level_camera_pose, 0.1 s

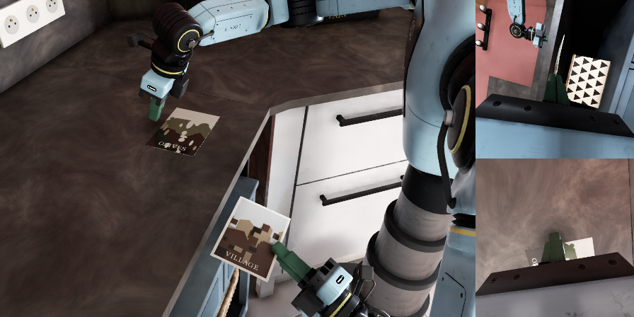R -165 499 742, -31 94 11, 32 -1 95, 0. L 84 594 461, -71 -25 65, -25 96 10, 0. Camera 762, 1 64 77, 100 -2 0
R459625435469594511532499595000 L521648365429475565475596510000

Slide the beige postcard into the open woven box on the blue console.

L519648366428475565474596509000
